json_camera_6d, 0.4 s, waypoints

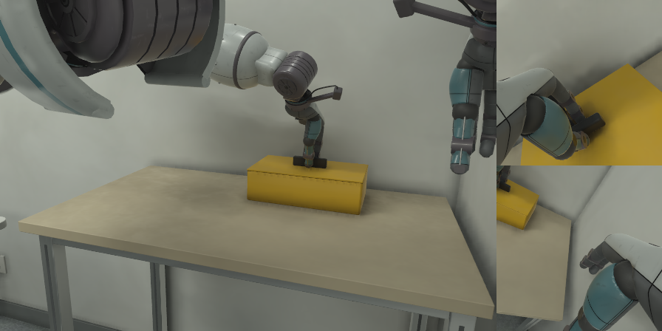R 307 -20 557, -2 97 25, 58 -19 79, 119, tips 21 -14 152, 30 130 154, 6 130 155. L 165 -17 1064, -1 97 26, -35 24 -91, 10, tips 21 -43 153, 30 -73 155, 5 -74 154. Base. Camera 351, 2 -97 -25
{"right": {"position": [0.307, -0.020, 0.557], "rotation": [-0.813, -0.158, 0.560, 0.582, -0.193, 0.790], "gripper": 0.119, "thumb": [0.021, -0.014, 0.152], "index": [0.030, 0.130, 0.154], "middle": [0.006, 0.130, 0.155]}, "left": {"position": [0.165, -0.017, 1.064], "rotation": [0.936, 0.098, -0.338, -0.352, 0.239, -0.905], "gripper": 0.010, "thumb": [0.021, -0.043, 0.153], "index": [0.030, -0.073, 0.155], "middle": [0.005, -0.074, 0.154]}, "base": [0.000, 0.000, 0.000]}

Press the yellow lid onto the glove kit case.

{"right": {"position": [0.307, -0.019, 0.557], "rotation": [-0.813, -0.158, 0.560, 0.582, -0.193, 0.790], "gripper": 0.119, "thumb": [0.021, -0.014, 0.152], "index": [0.030, 0.130, 0.154], "middle": [0.006, 0.130, 0.155]}, "left": {"position": [0.165, -0.005, 1.066], "rotation": [0.936, 0.099, -0.339, -0.353, 0.238, -0.905], "gripper": 0.000, "thumb": [0.025, -0.072, 0.141], "index": [0.029, -0.054, 0.147], "middle": [0.006, -0.064, 0.150]}, "base": [0.000, 0.000, 0.000]}
